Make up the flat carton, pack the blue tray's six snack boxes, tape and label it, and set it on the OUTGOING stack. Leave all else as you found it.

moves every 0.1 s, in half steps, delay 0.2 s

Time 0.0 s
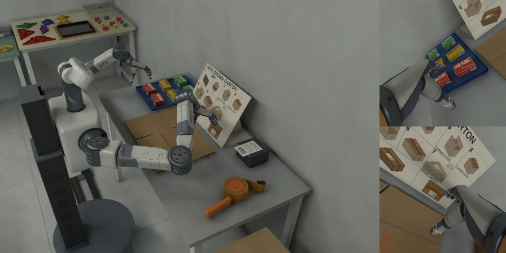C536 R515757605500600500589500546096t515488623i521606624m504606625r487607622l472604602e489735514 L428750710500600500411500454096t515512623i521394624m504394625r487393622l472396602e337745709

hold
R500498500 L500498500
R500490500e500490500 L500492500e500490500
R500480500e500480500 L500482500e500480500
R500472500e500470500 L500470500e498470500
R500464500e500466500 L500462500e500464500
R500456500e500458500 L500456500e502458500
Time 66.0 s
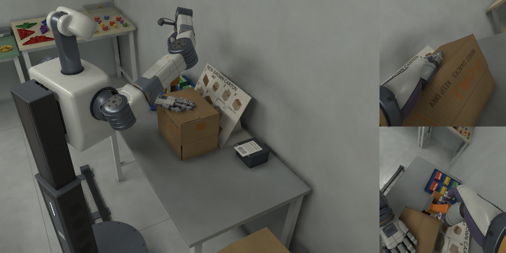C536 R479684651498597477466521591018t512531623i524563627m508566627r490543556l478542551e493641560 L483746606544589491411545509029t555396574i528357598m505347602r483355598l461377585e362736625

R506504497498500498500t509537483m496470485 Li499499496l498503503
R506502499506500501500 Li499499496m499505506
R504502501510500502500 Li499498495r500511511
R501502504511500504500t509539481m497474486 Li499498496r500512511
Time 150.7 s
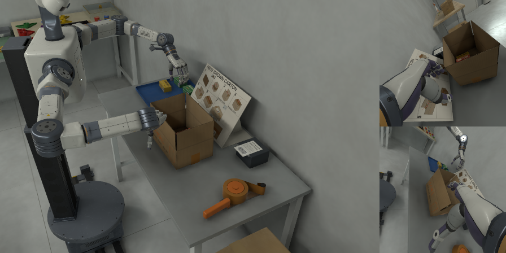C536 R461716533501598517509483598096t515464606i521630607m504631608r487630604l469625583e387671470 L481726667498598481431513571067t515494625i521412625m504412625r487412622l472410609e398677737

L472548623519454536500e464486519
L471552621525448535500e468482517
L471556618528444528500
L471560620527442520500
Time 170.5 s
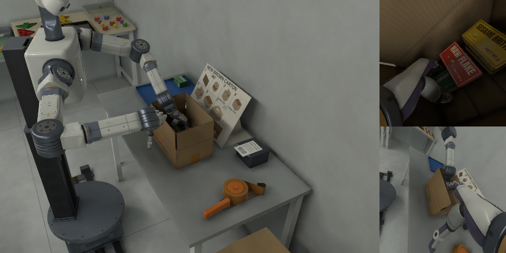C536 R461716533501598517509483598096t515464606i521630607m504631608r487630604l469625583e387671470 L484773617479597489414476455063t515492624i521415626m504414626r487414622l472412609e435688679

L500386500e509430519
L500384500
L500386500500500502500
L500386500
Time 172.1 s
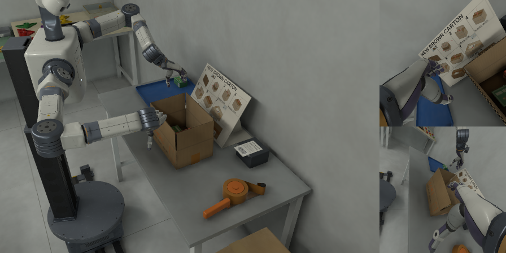C536 R461717533501598517509483598096t515464606i521630607m504631608r487630604l469625583e387671470 L482726662507599509409510459073t515497624i521409626m504409626r487409622l472407608e418658721

L510542624512504514500e452508545
L514546621513504522500e468506529
L518552619513504532500
L522556618510504539500
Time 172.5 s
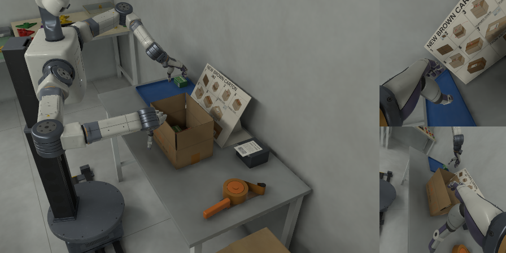C536 R461716533501598517509483598096t515464606i521630607m504631608r487630604l469625583e387671470 L483735687500599517407507464073t515497624i521409626m504409626r487409622l472407608e408659730

L525556618502500542500
L525554616498498539500
L518552621490492528500e515530490
L510548622484488513500e498532500
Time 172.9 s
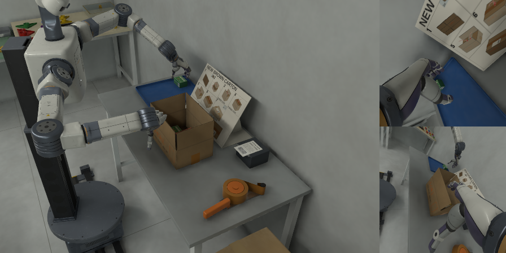C536 R461716533501598517509483598096t515464606i521630607m504631608r487630604l469625583e387671470 L487746712473594521408482465073t515497624i521409626m504409626r487409622l472407608e410664729

L501540629479482495500
L496536634477478483500
L490534635476476473500
L488532625475478469500
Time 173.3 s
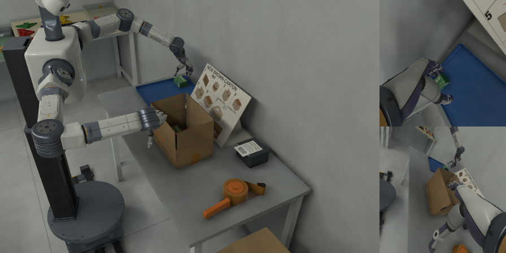C536 R461716533501598517509483598096t515464606i521630607m504631608r487630604l469625583e387671470 L489755737466594506413471459073t515497624i521409626m504409626r487409622l472407608e407671732

L492520580485486478500
L496506531
hold
L501498496
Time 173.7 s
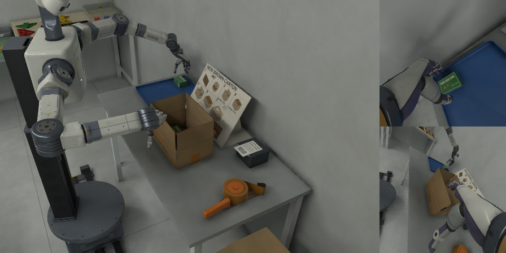C536 R461716533501599517509483598096t515464606i521630607m504631608r487630604l469625583e387671470 L487761757481598489415479452073t515497624i521409626m504409626r487409622l472407608e400677736

hold
hold
hold
L500502500
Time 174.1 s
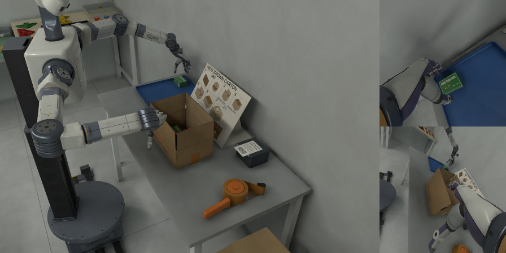C536 R461717533501598517509483598096t515464606i521630607m504631608r487630604l469625583e387671470 L487761757481598490415479452073t515497624i521409626m504409626r487409622l472407608e400677736

hold
hold
hold
hold
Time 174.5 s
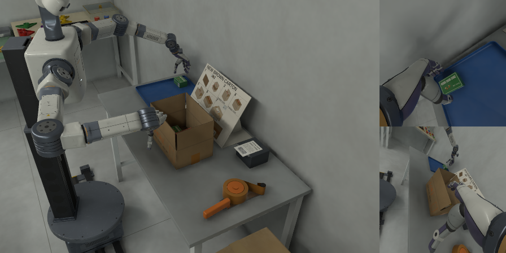C536 R461716533501598517509483598096t515464606i521630607m504631608r487630604l469625583e387671470 L487761757481598490415479452073t515497624i521409626m504409626r487409622l472407608e400677736

L500528498500502500500e509508493
L499556496500504500500
L499570494500504500500
L500562498500504498500
L500552498
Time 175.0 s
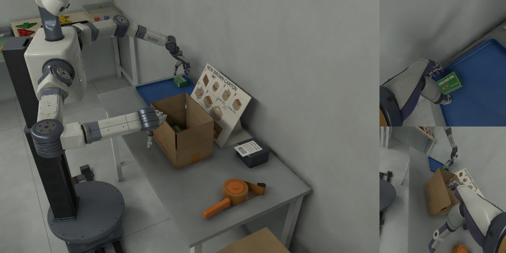C536 R461716533501598517509483598096t515464606i521630607m504631608r487630604l469625583e387671470 L487768756481598490414479453073t515497624i521409626m504409626r487409622l472407608e403682733

L498544500t500495500i500504500m500505500r500504500l500505501
L500530500500500500500
L500518500i500504500m500505500r500504500l500506501
Lt500496500i500504500m500505500r500504500l500506500
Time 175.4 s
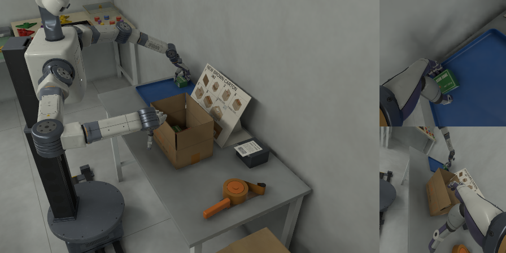C536 R461716533501598517509483598096t515464606i521630607m504631608r487630604l469625583e387671470 L487778756482598490413479455068t515495624i521411626m504412626r487411622l472411609e405688730

L500502500t500496500i500504500m500505500r500504500
Lt500496500i500504500m500506500r500505500l500504500
Lt500496500i500504500m500500499r500505500l500505500
Lt500501500i500505500r500505500l500505500
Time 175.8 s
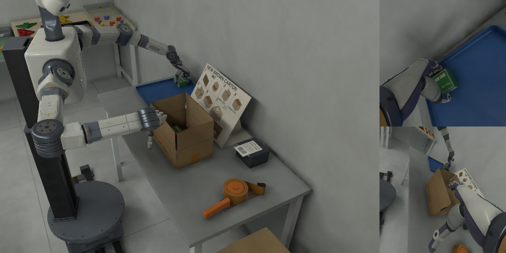C536 R461716533501598517509483598096t515464606i521630607m504631608r487630604l469625583e387671470 L487780756482598490413479455058t515490624i521416626m504418626r488416622l472418609e405689729

Li500505500r500505500l500505500
Lt500496500i500502500m500502500r500501500l500499500
Lt501485499i500504500m500505500r500501499l500499500
Lt501476497i499507499m500507499r500502499
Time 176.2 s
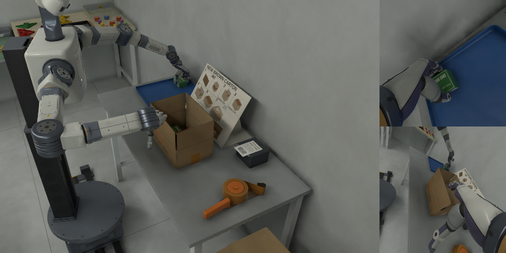C536 R461716533501598517509483598096t515464606i521630607m504631608r487630604l469625583e387671470 L487780756482598490413479455057t515491624i521420626m504418625r488421622l472423609e405689729

Lt501477496i499510498
L500478500t501477496i500513498m500508499l500502500
L500432500t500478496i500514498
L500396484500508498500e466426541
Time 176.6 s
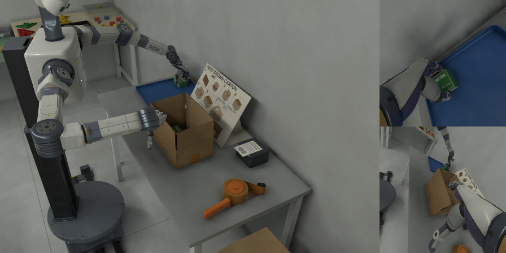C536 R461716533501598517509483598096t515464606i521630607m504631608r487630604l469625583e387671470 L487780756482598490413479455052t516486624i521419625m504419625r487420622l472422609e405688730

L494392448499524494500e454424545
L491410410499536492500e449438538
L492432388499534492500
L492448376499528494500
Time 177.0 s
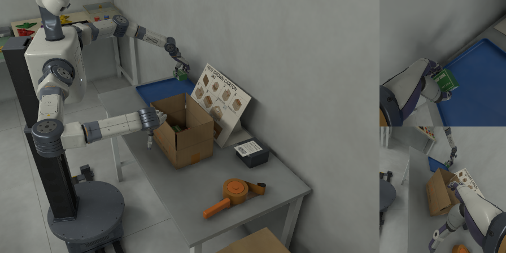C536 R461716533501598517509483598096t515464606i521630607m504631608r487630604l469625583e387671470 L487761749483598492408482464052t516486624i521419625m504419625r487421622l472423609e396674739

L489458370497522494500
L489458368495518493500e489480508
L489458370495512491500e498480500
L487456373495504493500
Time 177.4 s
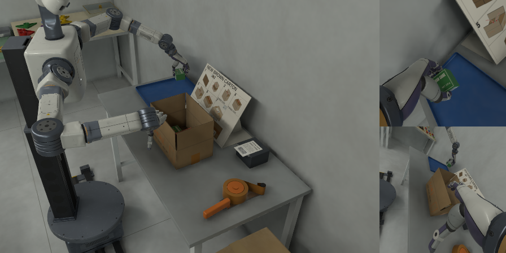C536 R461717533501598517509483598096t515464606i521630607m504631608r487630604l469625583e387671470 L484749721488599494402487484052t516486624i521419625m504419625r487421622l472423609e392669741

L490450376493496491500t499479496
L489448374493490491500
L492444380493482493500e536486481
L496440377493478497500e552480470
